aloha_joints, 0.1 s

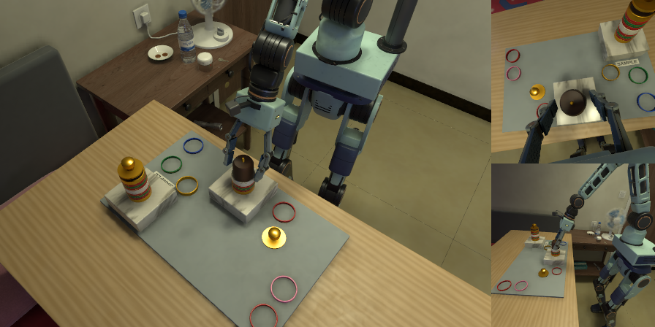R joints 8 20 7 121 -9 17 8, 536 -18 137, 37 -2 -93, -3 -100 0, 76. Torso joints 425. Base. Camera 1002 274 830, -53 -33 -78, -53 85 0
[0.140, 0.347, 0.121, 2.118, -0.151, 0.296, 0.134, 0.55, 0.425, 0.000, 0.000, 0.000]

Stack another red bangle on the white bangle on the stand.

[0.174, 0.280, 0.165, 2.065, -0.112, 0.416, 0.089, 0.55, 0.425, 0.000, 0.000, 0.000]
